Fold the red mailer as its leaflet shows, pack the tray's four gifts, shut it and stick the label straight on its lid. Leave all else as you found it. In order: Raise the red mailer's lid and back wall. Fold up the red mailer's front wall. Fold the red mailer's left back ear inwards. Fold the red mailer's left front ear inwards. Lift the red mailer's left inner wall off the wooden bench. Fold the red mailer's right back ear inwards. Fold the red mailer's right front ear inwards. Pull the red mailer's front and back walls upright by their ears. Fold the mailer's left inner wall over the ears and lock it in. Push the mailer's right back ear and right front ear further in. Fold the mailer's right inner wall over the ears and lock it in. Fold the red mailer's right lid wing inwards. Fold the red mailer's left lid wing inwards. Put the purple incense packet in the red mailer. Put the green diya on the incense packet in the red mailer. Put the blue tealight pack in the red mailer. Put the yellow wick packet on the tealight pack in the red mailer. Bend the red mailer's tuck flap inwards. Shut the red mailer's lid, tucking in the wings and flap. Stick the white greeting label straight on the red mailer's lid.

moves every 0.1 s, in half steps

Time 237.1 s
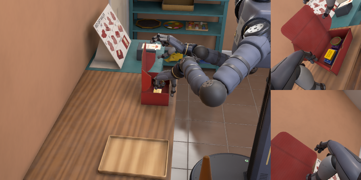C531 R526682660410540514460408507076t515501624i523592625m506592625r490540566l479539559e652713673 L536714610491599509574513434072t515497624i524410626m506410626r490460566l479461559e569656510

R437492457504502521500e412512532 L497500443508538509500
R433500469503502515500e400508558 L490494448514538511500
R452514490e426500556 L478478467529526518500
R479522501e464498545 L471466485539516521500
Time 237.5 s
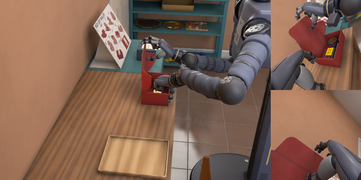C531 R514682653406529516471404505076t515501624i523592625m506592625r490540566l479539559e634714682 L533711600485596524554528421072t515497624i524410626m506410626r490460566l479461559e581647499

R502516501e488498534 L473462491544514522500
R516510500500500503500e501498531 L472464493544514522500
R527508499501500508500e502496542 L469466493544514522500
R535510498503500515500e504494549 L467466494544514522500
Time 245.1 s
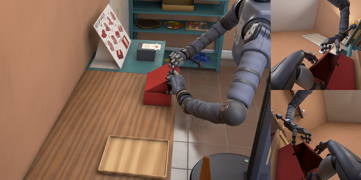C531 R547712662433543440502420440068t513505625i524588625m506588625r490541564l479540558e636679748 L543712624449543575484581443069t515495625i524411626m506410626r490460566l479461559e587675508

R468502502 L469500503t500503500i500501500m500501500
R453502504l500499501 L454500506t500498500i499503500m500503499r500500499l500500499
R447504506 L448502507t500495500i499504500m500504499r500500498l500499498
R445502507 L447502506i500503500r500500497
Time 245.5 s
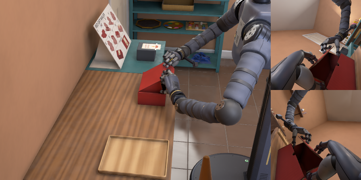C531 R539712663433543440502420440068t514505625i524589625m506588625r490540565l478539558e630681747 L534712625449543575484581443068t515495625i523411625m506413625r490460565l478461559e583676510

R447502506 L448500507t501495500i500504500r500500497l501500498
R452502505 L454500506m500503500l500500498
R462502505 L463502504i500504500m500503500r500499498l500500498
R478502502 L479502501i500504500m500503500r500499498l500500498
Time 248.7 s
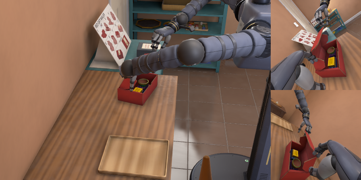C531 R530691678461587470438452439036t515521624i524572625m506573625r490540566l479539560e615630760 L495703613498596529505529404070t515496624i523412626m506410625r490460566l479461559e548627532

R493478487506526477500 L455512587460516499500i501497500e447494639
R487482469505536484500 L466518609464514500500e458506648
R482486449502544494500 L487524615474508500500i500498499e477514630
R480484435499548502500e415526462 L501524614484504500500e489534606
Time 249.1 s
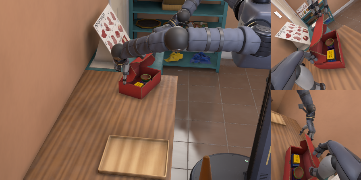C531 R528687672466592482418462457036t515521624i524572625m506573625r490540566l479539560e604622755 L489707633501600504496504400071t515496624i524410626m506410625r490460566l479461559e540628562

R478482431499550504500e399524444 L509526610492500501500e497550587
R478488428500546510500e391522425 L512556571496500502500e504562562
R476492424499538517500e389528408 L509588528
R473496422498534519500e396532396 L505574504
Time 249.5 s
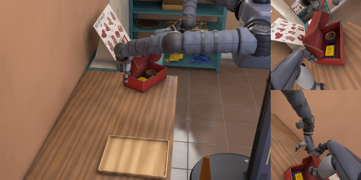C531 R523684657456589494412455486036t515521624i524572625m506573625r490540566l479539560e580627739 L490719649500600500495500400071t515496624i524409625m506410625r490460566l479461559e540640577

R473498422498532519500e408536388 L504530498
R482500449500522513500e442526420 Li499499501
R490502484e479508465 L502524501
R493502505499502502500 Li500502502
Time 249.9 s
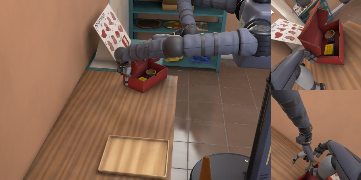C531 R519683645447585501415447501036t515521624i524572625m506573625r490540566l479539560e567632723 L490720649500600503496503400072t515496624i524408625m506410625r490460566l479461559e540642576

Li499502501
R498502506t500497500i500503500m500503500 Li499501501
R529510518500510497500t500489500i500511500m500511500 L500516497
R567522541499522494500t500484500i500516500m500516500e503522503 L497502497
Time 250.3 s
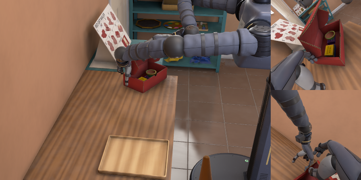C531 R522684647447585502415447504044t515518624i524576625m506577625r490540566l479539560e568634723 L491720649500600503495503400071t515496624i524410626m506410625r490460566l479461559e540642576

R586528559499528494500e505526507 L495498493497500500500
R588530566501530493500 L493498487504498501500
R580532570499532492500 L498506478513498500500
R569538576497534487500e516516521 L503518474520500501500
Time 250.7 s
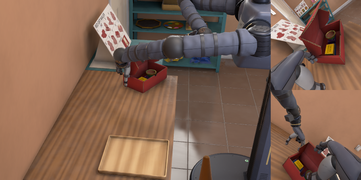C531 R540691661453588512416452523069t515505624i524589625m506589625r490540566l479539560e570641726 L490720647501600507496507400071t515496624i523410626m506410625r490460566l479461559e540643572

R562542583496534486500e504458508 L506528477521500499500i501500499
R553544587496534489500e499444504 L513534484520500498500
R534550594489530491500e528470538 L516534493516500500500
R518558599480524496500e581516594 L517530498510500500500
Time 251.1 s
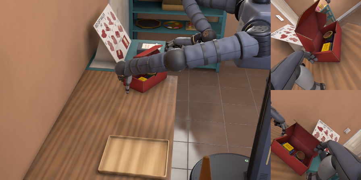C531 R552701680464592516420460546069t515505624i524589625m506589625r490540566l479539560e573634732 L492727643501598521496522402071t515496624i524411625m506410625r490460566l479461559e541652564

R508562602476522498500e619544617 L510516503506500499500
R502566599474522500500e638550609
R474566580476518498500e614544569
R439566556478516498500e560528530
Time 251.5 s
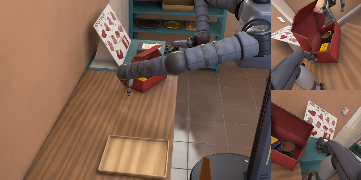C531 R551715700466594504429472564069t515505624i524589625m506589625r490540566l479539560e600644753 L494729644501597524496524403071t515496624i524411625m506410625r490460566l479461559e542654563

R421572531483512499500e503520500
R423574513487508497500 L498502496
R449550503493506499500
R482518501497502500500
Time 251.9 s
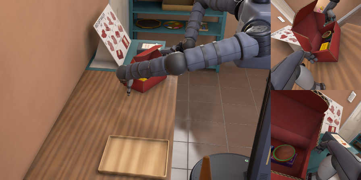C531 R536730705468595497434479572069t515505624i524589625m506589625r490540566l479539560e598649751 L493729644502597524496524403071t515496624i524411625m506410625r490460566l479461559e542654563

hold
hold
R499500489502498501500 L501500506
R495500481 L502502510
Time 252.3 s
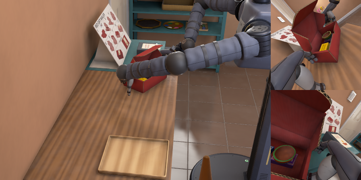C531 R536730704467594497433479571069t515505624i524589625m506589625r490540566l479539560e597649750 L494729644501597524496524403071t515496624i524411625m506410625r490460566l479461559e542654563

R495500483 L505502509
R496498489 L506500505
R493498487500494503500 L508498491
R489498481500490503500t502499500 L510500475i500498500
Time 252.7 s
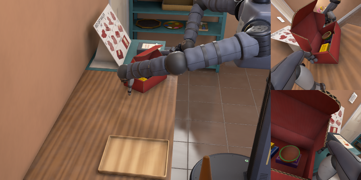C531 R535730701466594497432478570069t512505624i524589625m506589625r490540566l479539560e595650749 L494729644501597524496524403070t515496624i523412625m506410625r490460566l479461559e542654562

R486500476500486500500t503499500i500501500 L513500462
R483500471500484500500t504499500e483492492 L514500454i501497500
R481498467500482500500 L515500450i501497500
R480498464500480500500t505498500 L515500446
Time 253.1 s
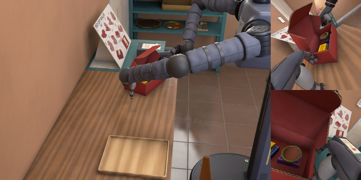C531 R531730695467594493424478561069t512505624i523589625m506589625r490540566l479539560e592649747 L497729635501597524496524403070t515496624i523412625m506410625r490460566l479461559e543652552

R477498461499480502500t505498501 L518498443i502496500
R477498458499478502500t506498501 L519498441
R477498456500478500500 L521500442
R477500456500478500500e477494484 L520500444
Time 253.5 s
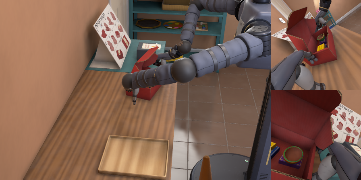C531 R527729687469594488415478548071t513503624i523589625m506589625r490540566l479539560e589649745 L501729622501597524496524403070t515496624i524410626m506411625r490460566l479461559e546650540

R477500456499480502500t506500500e475492483 L520500447
R475500457499480502500t505500500i501500500 L519500451m501498500
R479500460500482500500t503505500i500497500m500497500r500500499l500500499 L518500455m501497500
R480500464500484500500t502510501i500495501m500495500r500500497l500500497 L519500461500502500500m501495500
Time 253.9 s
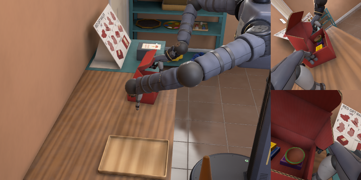C531 R522730678471594483409478535070t513503624i523589625m506589625r490540566l479539560e584648741 L505729610501597524497524403070t515496624i525409626m506413625r490460566l479461559e551649530

R484500466497486500500t502509501m500496500l501500497 L516500467i500499500m502495500
R487500472499488502500t503506500i500498500m500499500r500500497 L511500473i499502500m502494500
R493500484500494500500t504501500m500502500r500500497l501500497 L505500484m501493500
R500496500500498500500t504500500i501500500 L498500490m501493500
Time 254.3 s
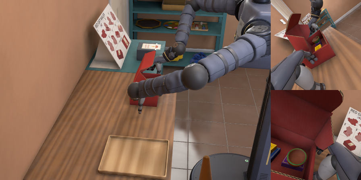C531 R519730673472594481406478527063t511508624i523587625m506586625r490540562l479539556e582648739 L507729603501597524496524403070t515496624i524409625m507412625r490460566l479461559e554648525

R511476524506496502500t504499500m500502500r500501498l500501499e515474520 L473492486492500501500
R523454542515494504500i501501500m500502500r500501500 L445484479482500501500m500495500
R530438537522490508500t501496500i500502500m500503500r500500502l500500502e536470534 L425480488479500501500m499501500
R531432522528488510500m500502500e531476528 L415482503479500501500m499503500
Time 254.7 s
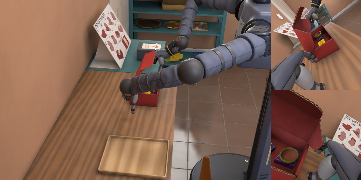C531 R524721680470595489406473520066t515507624i524588626m506588625r490540562l479540555e588642745 L497727600501599514496514401073t515496624i524410625m507406625r490460566l479461559e549645531

R528426513528486510500r500500502e524464522 L413484522479500501500m499504500
R528422507525486510500t500499500r500500502l500500502e524458522 L421486531479500501500
R528416500514488514500r500500502e526462521 L453490524486500502500m500501500
R528410494503488515500r500500502l500500502e538464523
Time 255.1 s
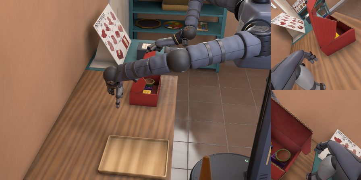C531 R529703682462592502408462505070t515504625i524589626m506589625r490540564l479539558e594634750 L481724605501600501496501400071t515496624i524410625m506410625r490460566l479461559e542645551

R528406491500488516500r500500502e547470528
R526414490502488514500e544472522
R515450494501492508500
R503484500
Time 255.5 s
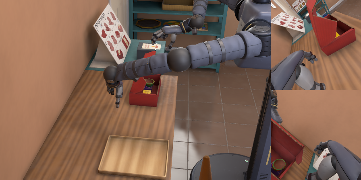C531 R534686680453588499412453497070t515504625i524589626m506589625r490540566l479539559e602628755 L481723604500600500496500400071t515496624i524410625m506410625r490460566l479461559e542644551

hold
hold
hold
hold
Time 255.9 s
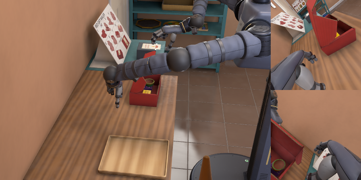C531 R534686680453588499412453497070t515504625i524589626m506589625r490540566l479539559e603628755 L481724604500600500496500400071t515496624i524410625m506410625r490460566l479461559e542644551

Re505510504
Re511530506
Re515546507
R500500500e518546507
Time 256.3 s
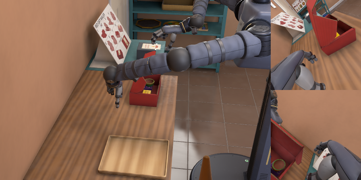C531 R534686680453588499412453497070t515504625i524589626m506589625r490540566l479539559e604632756 L481724604500600500496500400071t515496624i524410625m506410625r490460566l479461559e542644551

Re521556506
Re521550506
Re517540504
Re516542500 L500500500
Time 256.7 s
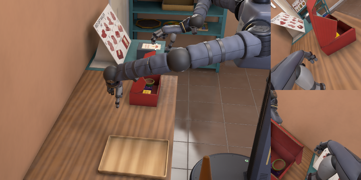C531 R534686680453588499412453497070t515504625i524589626m506589625r490540566l479539559e608643757 L481724604500600500496500400071t515496624i524410625m506410625r490460566l479461559e542644551

Re516542500
Re515542497
Re515540497
Re515542494
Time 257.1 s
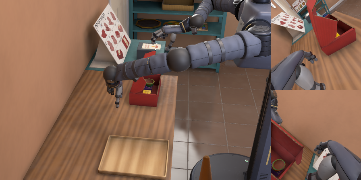C531 R534686680453588499412453497070t515504625i524589626m506589625r490540566l479539559e612652756 L481724604500600500496500400071t515496624i524410625m506410625r490460566l479461559e542644551

Re515542494
Re515542491
Re516544490
R500500500499498502500e520540491 L501498498
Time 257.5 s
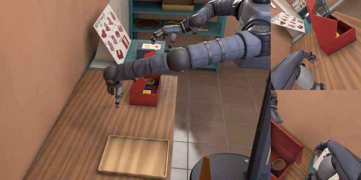C531 R534686680453588499412453497070t515504625i524589626m506589625r490540566l479539559e615661754 L481724604500600500496500400071t515496624i524410625m506410625r490460566l479461559e542644551

R493504505495486509500e541512507 L511484486514498501500
R488508511492472517500 L524466470531494499500
R488508511491464521500 L529456461538492500500
R488508511489462520500 L529456461541492500500
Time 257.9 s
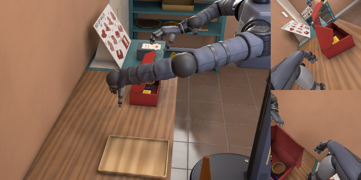C531 R531687682446583485419444484070t515504625i524589626m506589625r490540566l479539559e626660758 L485717600499598519500519402071t515496624i524410625m506410625r490460566l479461559e547644536

R486510514489462520500 L529458464541494500500
R483510515488460521500 L528460466540494501500
R484510513488460521500 L530462475540492501500
R487512510489460520500 L536464488540492504500
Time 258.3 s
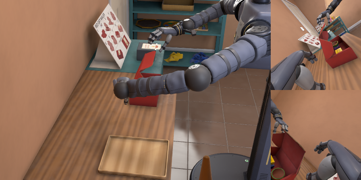C531 R528688684441571462436430468070t515504625i524589626m506589625r490540566l479539559e634660758 L491708594497588548505548412071t515496624i524410625m506410625r490460566l479461559e557649520

R487512510491462518500 L541466500541492507500
R484512513489462520500 L544468510541492507500
R482512513489462520500 L543468514538492507500
R483510512489462520500 L541470515538492507500
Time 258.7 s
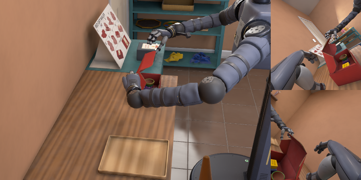C531 R525691686446560441458420458070t515504625i524589626m506589625r490540566l479539559e633675752 L500700596488570571506572431071t515496624i524410625m506410625r490460566l479461559e568655510

R484508510488462521500 L543470517539492509500
R482510506489462520500 L542472518539492509500
R484512475488474518500 L530486539534496509500
R488514439485490516500 L517504565527500509500e491544531
